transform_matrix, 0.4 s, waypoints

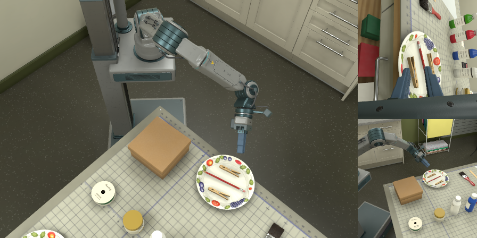R 400 -570 71, -13 -85 -51, -38 -44 82, 24. Camera 141 -1155 1223, 3 53 -85, 100 -4 1
matrix: 0.917 -0.379 -0.125 0.400 -0.297 -0.437 -0.849 -0.570 0.267 0.815 -0.513 0.071; gripper: 0.024

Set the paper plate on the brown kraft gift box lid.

matrix: 0.912 -0.187 -0.366 0.406 -0.411 -0.402 -0.818 -0.523 0.006 0.896 -0.443 0.056
